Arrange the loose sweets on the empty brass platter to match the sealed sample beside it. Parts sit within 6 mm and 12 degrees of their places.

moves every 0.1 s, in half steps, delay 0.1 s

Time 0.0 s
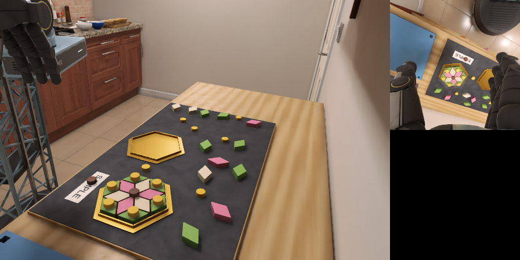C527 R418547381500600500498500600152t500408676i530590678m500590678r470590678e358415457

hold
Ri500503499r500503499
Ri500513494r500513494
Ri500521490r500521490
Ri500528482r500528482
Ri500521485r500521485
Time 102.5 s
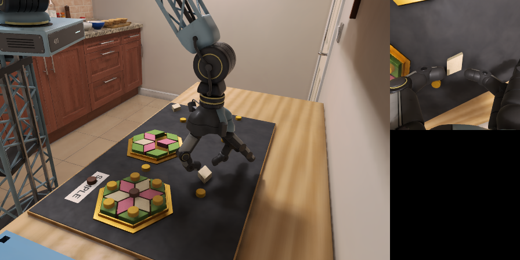C527 R513607409500600500589500546035t500470658i530623659m500528661r470625657e441451438

R500520500t500502500i500502498m500498500
R500512500t500505500m500494500
R500508500t500505500
Rt500504500m500494500
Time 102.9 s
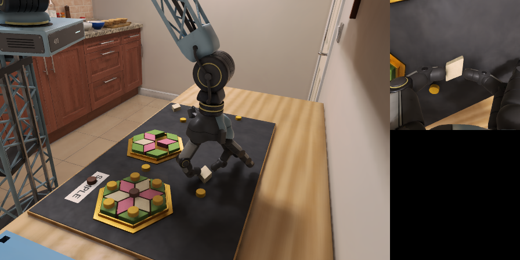C527 R513611409500600500589500546029t500472658i530622659m500525661r470625657e443454437

Rt500500499m500494500
Ri500502498m500497498r500498501
Ri500499501m500497498r500494505
Rt500501499i500497502r500493506
Rt500503499i500497502m500497499r500494505
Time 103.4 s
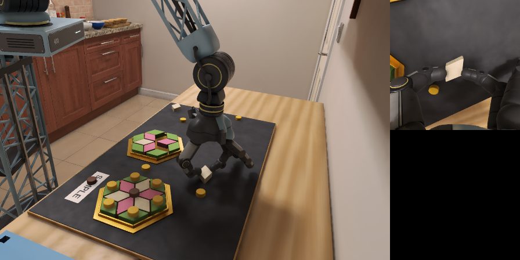C527 R513611409500600500589500546026t500472658i530621660m500522660r470622659e443454437

Ri500497502r500493506
R498494501i500495504r500494504
R498486501i500493505r500495504
R498472504500502500500r500498501
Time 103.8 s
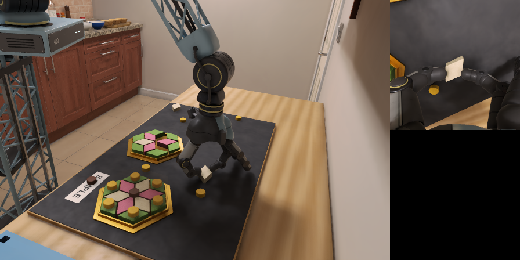C527 R513611409500600500589500546026t500473658i530617663m500521660r470615665e443454437

R494462509i500497502r500498501
R486462518500504500500i500498501
R475468531500506500500
R457476556500512500500
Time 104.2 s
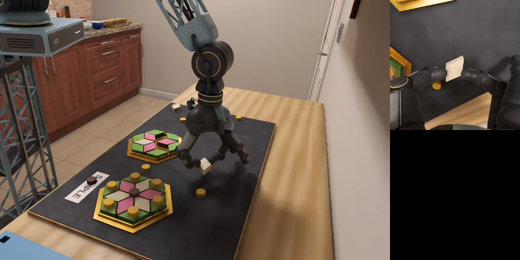C527 R511604411500600500590500544026t500473658i530611667m500522660r470611667e440448439

R440482581500516500500
R428488595501518502500
R428492595501518502500
R429496592501518502500
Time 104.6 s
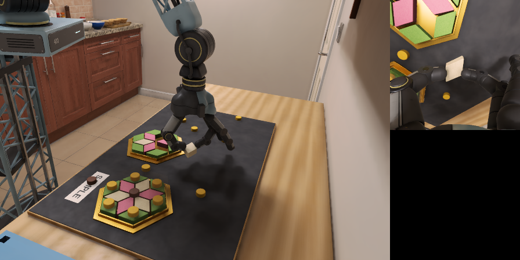C527 R500600426501600500594499535026t500473658i530610668m500522660r470611668e438436448

R430500594501518502500
R432504590501518502500
R439508579501516502500
R454514559501512502500
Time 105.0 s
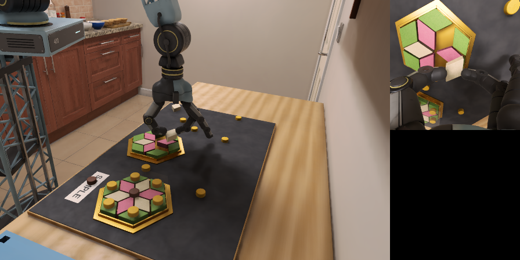C527 R486600445501600500598499522026t500473658i530610668m500522660r470611668e437427460

R470518540501508502500
R485514521
R495506506
R500500500500500500500
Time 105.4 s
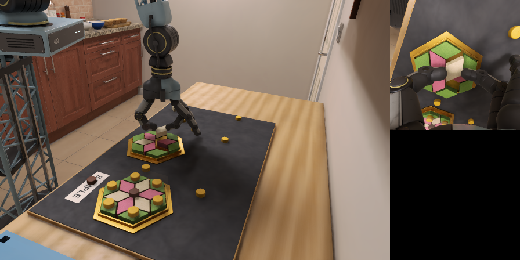C527 R479603454500600500599500515026t500473658i530610668m500522660r470611668e439426465

hold
R500502500
R500508500
R500514500
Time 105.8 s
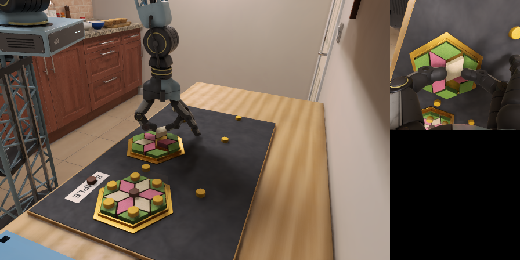C527 R478604454500600500599500515026t500473658i530610668m500522660r470611668e439426465

R501516502
R501514502
R500514500
R500514500t500502499m500498499
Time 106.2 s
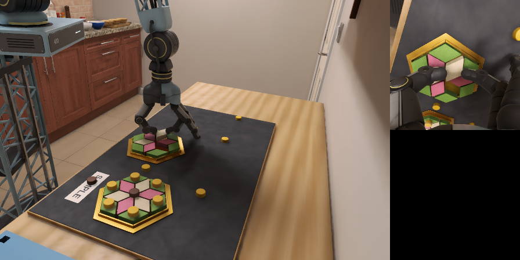C527 R479607455500600500599500515026t500473658i530610668m500522660r470611668e441429465

R500510500t500501500m500499500
R500504500t500499500m500501500
hold
Rt500498500m500502500
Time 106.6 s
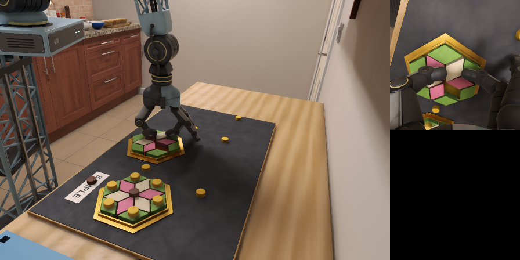C527 R478609455500600500599500515026t500473658i530610668m500522660r470611668e443430465

R500500500t500496500i500506496m500505500r500506496
Rt500497500i500510493m500505500r500510493
Rt500499500i500511492r500511492
Ri500509493r500508493
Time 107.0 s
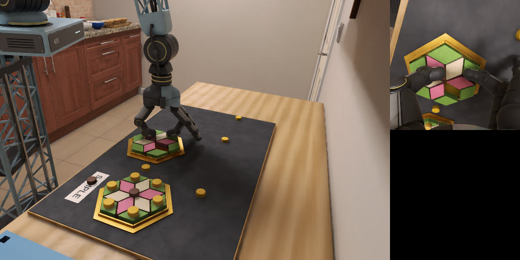C527 R478609455500600500599500515033t500470658i530617664m500526660r470617663e443430465

Rr500505496
R500490500i500503497r500503497
R501478504i500502498r500502498
R503470520500508500500
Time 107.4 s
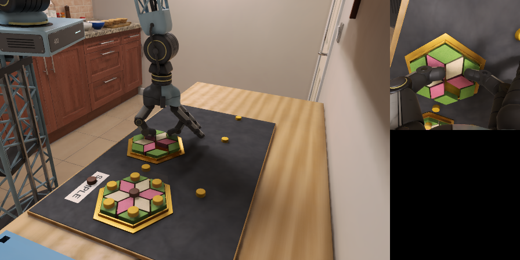C527 R479608454500600500599500515034t500470658i530623658m500527660r470624658e442430465

R504472546500518500500
R508478578500528500500r500503497
R511482603500538500500r500503497
R514486617500542500500r500503497
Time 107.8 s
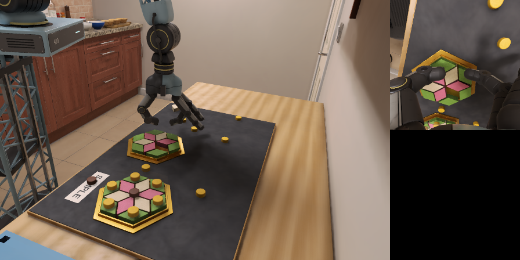C527 R480602466501600500600499500034t500470658i530624657m500527660r470619662e441425473

R515490618500542500500r500503497
R514494617500542500500r500503497
R514498617500544500500r500503497
R514500617500542500500r500503497
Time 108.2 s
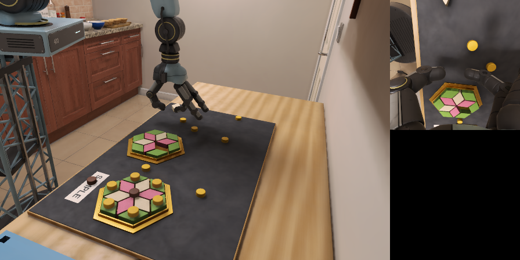C527 R483601490501600500595499469034t500470658i530624657m500527660r470617664e445422495

R514504617500542500500r500504496
R513508609500540500500
R512512601500536500500r500506495
R508518576500526500500
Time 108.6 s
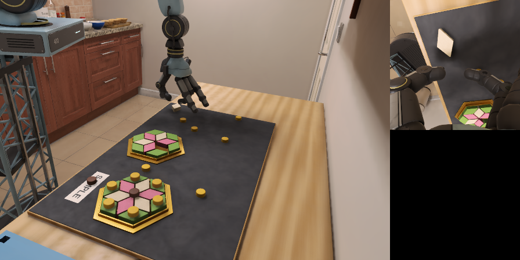C527 R485602514500600499581499442034t500470658i530624657m500527660r470615665e447423517

R507520550502518499500
R504514522r500505496
R502506506r500505496
R500500500500500500500r500505496
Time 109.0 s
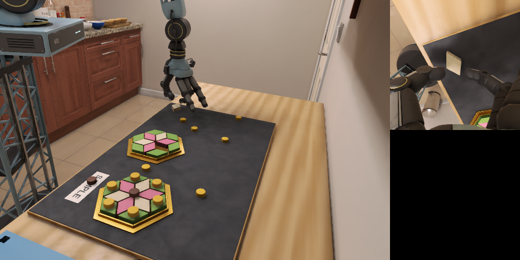C527 R487605523501600500574499433034t500470658i530624657m500527660r470619662e448427527

Rr500505496
hold
R500502500
R498514501r500502498
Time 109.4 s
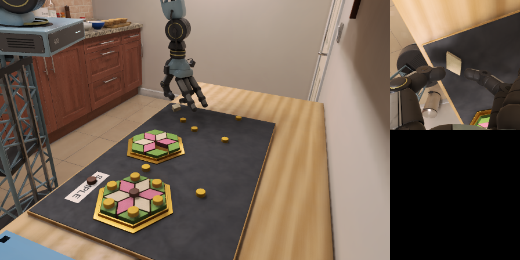C527 R487605523500600500574499433034t500470658i530624657m500527660r470623658e448427528

R498528501
R500530500
R500522500t500502500m500498500r500502498
R500512500t500505500m500495500
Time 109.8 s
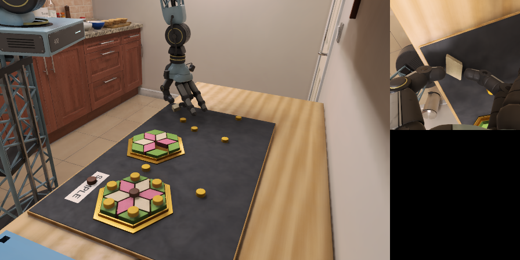C527 R487610523500600500574500433034t500470658i530624657m500527660r470623659e451430527

hold
R500504500t500504500m500495500
Rt500503500m500495500
Rt500499500i500499501m500497499r500502498
Rt500500499i500494505m500497498r500499501
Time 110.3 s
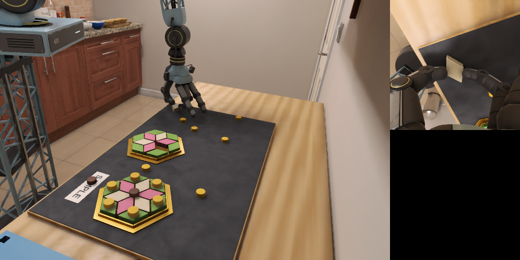C527 R487611523500600500574499433026t500474658i530624657m500523661r470622659e453432527

Ri500493506r500497502
Ri500492506r500497503
Ri500492506r500497502
R500494500i500493505m500498500r500495504
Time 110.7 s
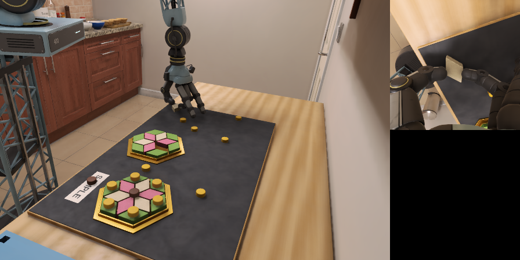C527 R487611523500600500574499433026t500473658i530617663m500522659r470619662e453432527

R499486498
R499474496501498502500t500502500i500497502m500497500r500495503
R499464488501496502500t500502499r500497502
R499462476500492500500
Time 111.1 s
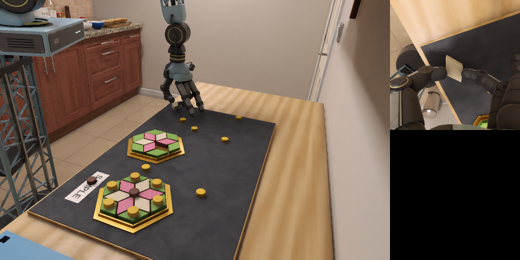C527 R486608523500600500575500434026t500473658i530611667m500522660r470613666e451430527

R496468458500488500500t500503499m500497499r500498501
R494476425500478500500
R492482392500468500500
R492486377500464500500
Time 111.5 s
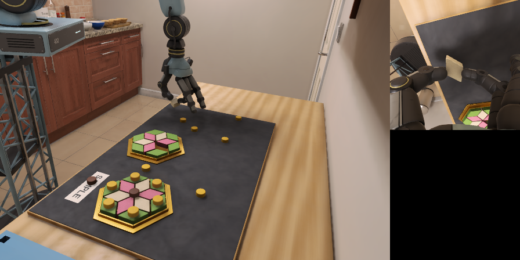C527 R486602511500600500583500444025t500474658i530611667m500522661r470611668e447424519

R490488375501464502500
R490492378501464502500
R492494377500464500500
R492498377500466500500
